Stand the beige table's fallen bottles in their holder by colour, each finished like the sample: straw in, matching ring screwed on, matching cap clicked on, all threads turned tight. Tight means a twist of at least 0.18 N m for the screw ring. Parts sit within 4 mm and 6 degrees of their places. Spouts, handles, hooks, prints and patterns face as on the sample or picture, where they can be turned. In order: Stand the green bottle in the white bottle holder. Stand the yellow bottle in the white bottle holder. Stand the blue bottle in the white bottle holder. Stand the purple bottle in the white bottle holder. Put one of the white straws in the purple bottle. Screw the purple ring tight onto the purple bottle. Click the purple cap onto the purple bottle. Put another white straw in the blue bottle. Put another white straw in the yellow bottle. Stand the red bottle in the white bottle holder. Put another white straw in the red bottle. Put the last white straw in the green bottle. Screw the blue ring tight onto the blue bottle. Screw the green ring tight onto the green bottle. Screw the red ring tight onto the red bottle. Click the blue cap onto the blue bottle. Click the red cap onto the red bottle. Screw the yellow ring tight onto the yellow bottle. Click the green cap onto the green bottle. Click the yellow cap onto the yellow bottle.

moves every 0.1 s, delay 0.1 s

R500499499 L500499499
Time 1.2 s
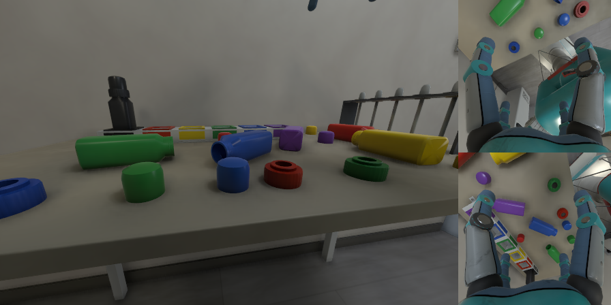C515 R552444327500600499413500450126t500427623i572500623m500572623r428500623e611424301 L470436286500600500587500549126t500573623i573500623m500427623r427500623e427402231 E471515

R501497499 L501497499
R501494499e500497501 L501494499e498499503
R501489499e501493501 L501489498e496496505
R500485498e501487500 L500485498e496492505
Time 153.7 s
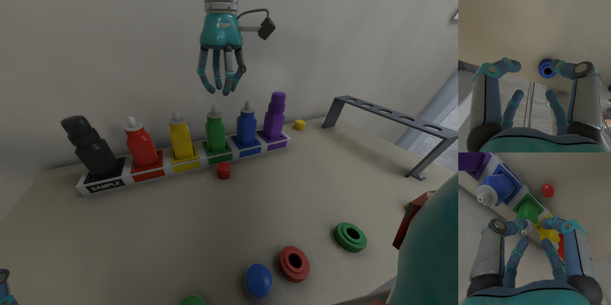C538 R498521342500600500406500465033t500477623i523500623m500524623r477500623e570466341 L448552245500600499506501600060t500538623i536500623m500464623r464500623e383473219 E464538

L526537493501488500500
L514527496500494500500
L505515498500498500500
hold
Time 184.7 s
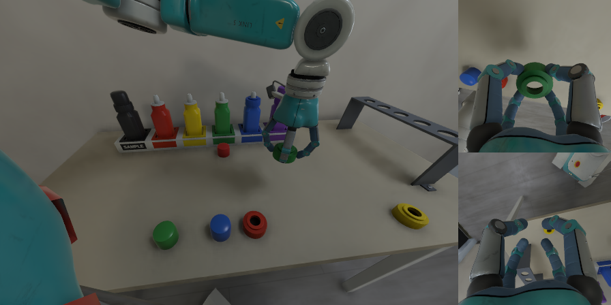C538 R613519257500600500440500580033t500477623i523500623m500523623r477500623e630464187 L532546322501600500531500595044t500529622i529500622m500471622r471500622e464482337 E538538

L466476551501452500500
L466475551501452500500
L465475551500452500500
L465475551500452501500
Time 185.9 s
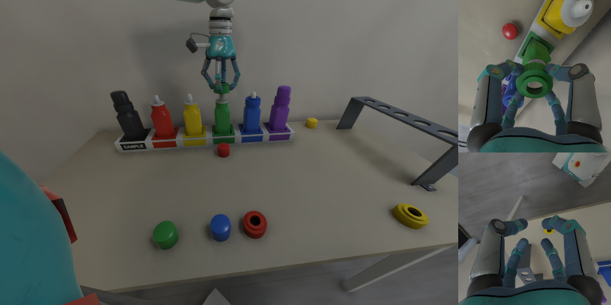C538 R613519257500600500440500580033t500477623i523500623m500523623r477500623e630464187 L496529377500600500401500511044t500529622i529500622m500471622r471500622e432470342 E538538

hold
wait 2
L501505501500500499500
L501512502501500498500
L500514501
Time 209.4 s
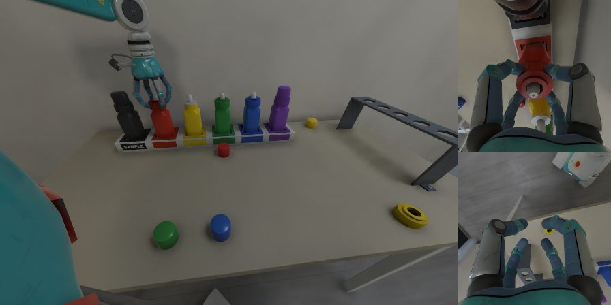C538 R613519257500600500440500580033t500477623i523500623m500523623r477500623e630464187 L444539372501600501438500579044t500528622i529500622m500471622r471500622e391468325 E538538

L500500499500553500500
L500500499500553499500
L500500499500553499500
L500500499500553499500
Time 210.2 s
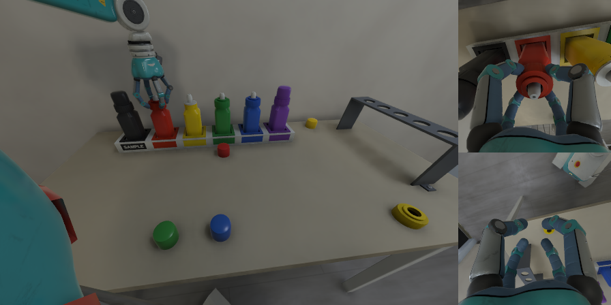C538 R613519257500600500440500580033t500477623i523500623m500523623r477500623e630464187 L444539372501600500579499561044t500528622i529500622m500471622r471500622e391468325 E538538

L499500499500553499500
L500500499500553500500
L500500499500553500500
L500500499500553499500
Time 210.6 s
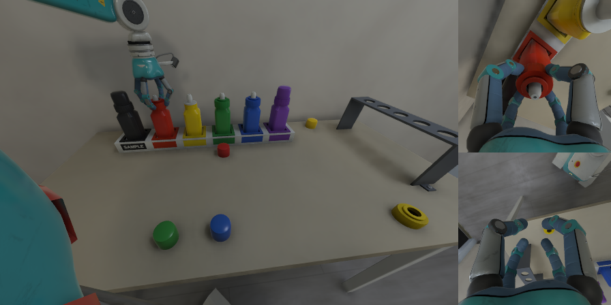C538 R613519257500600500440500580033t500477623i523500623m500523623r477500623e630464187 L444540372501600501599499486044t500528622i529500622m500471622r471500622e391468325 E538538

L499500499500553499500
L499500499500553500500
L500500499500553500500
L500500499500553500500
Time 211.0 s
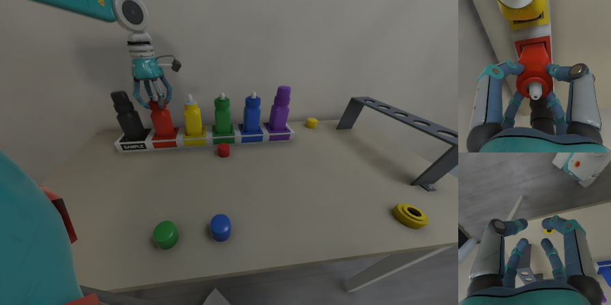C538 R613519257500600500440500580033t500477623i523500623m500523623r477500623e630464187 L444540372501600501559500420044t500528622i529500622m500471622r471500622e391468325 E538538

L499500499500553500500
L499500499500553500500
L500500499500553500500
L500500499500553500500
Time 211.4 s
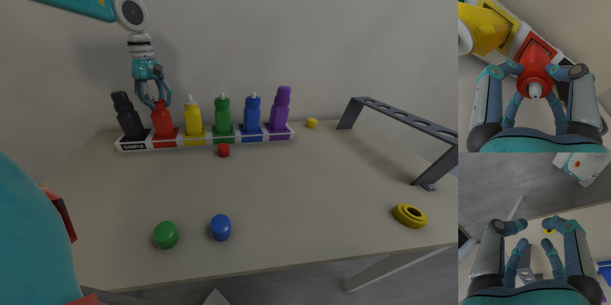C538 R613519257500600500440500580033t500477623i523500623m500523623r477500623e630464187 L444540372502600501484501401044t500528622i529500622m500471622r471500622e391468325 E538538

L499500499500550500500t500476488i465500481m500535480r535500480
L499499500500532500500t500491497i487500496m500514496r514500496
L500499500500509500500t500501500i501500500m500499500r499500500
L500500499499482500500t500502500i502500500m500498500r498500500
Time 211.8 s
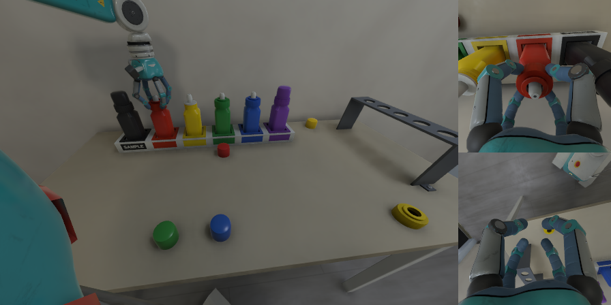C538 R613519257500600500440500580033t500477623i523500623m500523623r477500623e630464187 L444540372502600501433502426045t500529622i529500622m500470622r470500622e391468325 E538538

L499500499499460500500t500503500i503500500m500497500r497500500
L499499500500450500500
L500498500500448500500t500502500
L500498500500448500500t500501500
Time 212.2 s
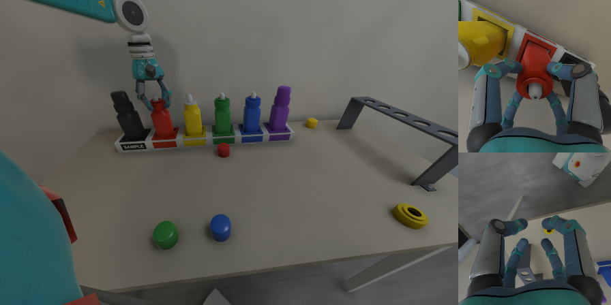C538 R613519257500600500440500580033t500477623i523500623m500523623r477500623e630464187 L444540372502600500494500400052t500533622i532500622m500467623r467500622e391468325 E538538

L500498500500448500500t500499500
L499498499500448500500t500499500e502497502
L499498499499448500500t500501500i502500500m500499500r499500500
L500498500500448500500m500498500
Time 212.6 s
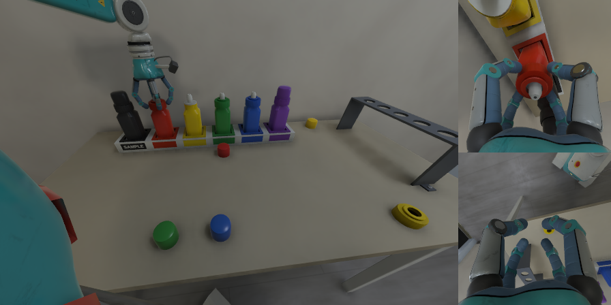C538 R613519257500600500440500580033t500477623i523500623m500523623r477500623e630464187 L444540372502600500558499419052t500532622i533500622m500467623r467500622e391468325 E538538

L500499500500449500500
L500499499500449500500r499500500
L499499499500448500500t500501501i501500501r498500501
L499498499500448500500
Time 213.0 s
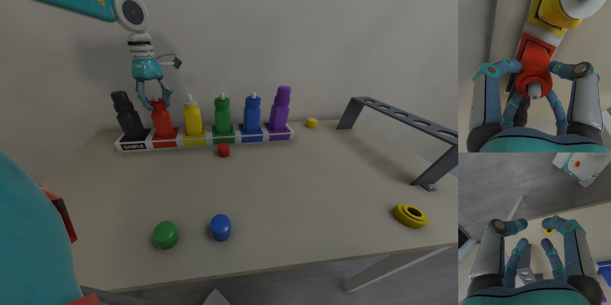C538 R613519257500600500440500580033t500477623i523500623m500523623r477500623e630464187 L444540372502600500598498482055t500534622i534500622m500465623r466500622e391468325 E538538

L499498500499448500500t500501501m500499501
L500499500499449500500i501500500
L500499499500449500500t500501500
L500498499500448501500
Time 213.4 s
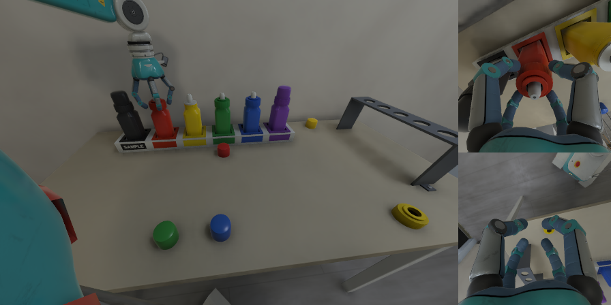C538 R613519257500600500440500580033t500477623i523500623m500523623r477500623e630464187 L444540372502600500577498564058t500535623i536500623m500464623r464500623e391468325 E538538

L499498499500448501500
L500499500500448500500
L499499500500448500500
L500499499500448500500
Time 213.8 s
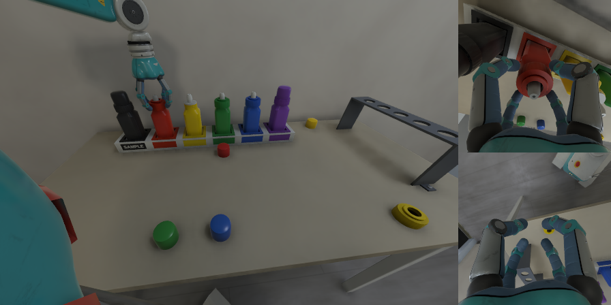C538 R613519257500600500440500580033t500477623i523500623m500523623r477500623e630464187 L444540372501600501520499598058t500536623i536500623m500464624r464500623e391468325 E538538

L500498499500449500500
L500498499500449500500
L499498499499448500500
L499498500499448500500
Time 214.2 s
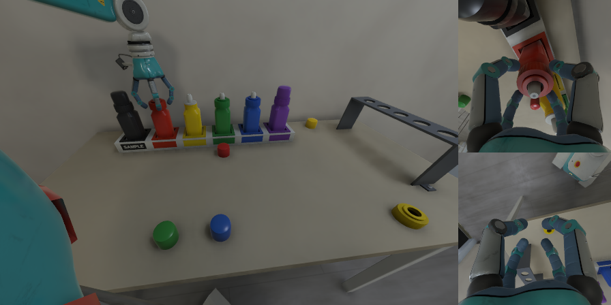C538 R613519257500600500440500580033t500477623i523500623m500523623r477500623e630464187 L444539372501600500438501578058t500536623i536500623m500464624r464500623e391468325 E538538

L500499500500452500500t500496500i496500500m500505500r505500500
L500499500500469500500t500490500i490500500m500506500
L500499499500488500500t500495500i495500500r505500500
L500498499500497500500t500495500i495500500m500506500r506500500
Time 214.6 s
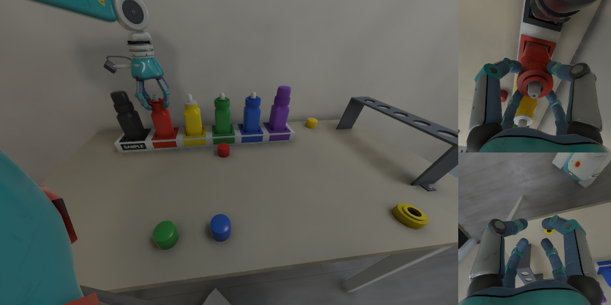C538 R613519257500600500440500580033t500477623i523500623m500523623r477500623e630464187 L444539372501600500409501542049t500531623i531500623m500468624r468500623e391468325 E538538

Lt500493498i491500497m500510497r510500497
Lt500479491i472500487m500529487r528500487
Lt500468482i458500472m500543472r542500473
Lt500466479i455500468m500546467r545500468
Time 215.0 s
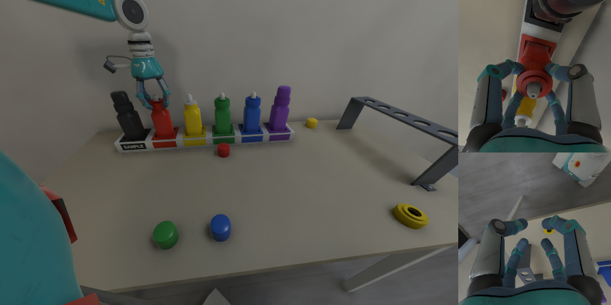C538 R613519257500600500440500580033t500477623i523500623m500523623r477500623e630464187 L444539372501600500409501541045t500529623i529500622m500470623r471500623e391468325 E538538

L499499500500503500500m500545467
L499499500500519500500
L500500499501537500500
L500500499501545499500m500545468
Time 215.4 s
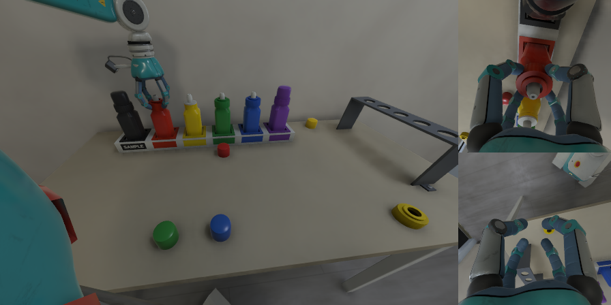C538 R613519257500600500440500580033t500477623i523500623m500523623r477500623e630464187 L444540372501600500418501558044t500528622i529500622m500471623r471500622e391469325 E538538

L499500499500546500500
L500501499500547500500
L500501499500547500500
L500501499500546500500
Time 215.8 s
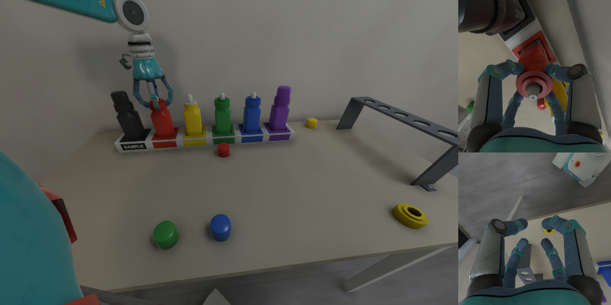C538 R613519257500600500440500580033t500477623i523500623m500523623r477500623e630464187 L444540372501600500475500597044t500528622i529500622m500471623r471500622e391469325 E538538

L500501499500546500500
L500501499500547499500
L499500499500547499500
L499500499500546500500
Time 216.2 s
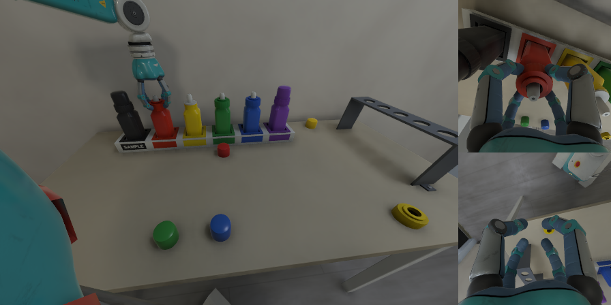C538 R613519257500600500440500580033t500477623i523500623m500523623r477500623e630464187 L444540372501600500543499590044t500528622i529500622m500471623r471500622e391469325 E538538

L500501499500546500500
L500501499500547499500
L499500499500547499500
L499500499500547500500
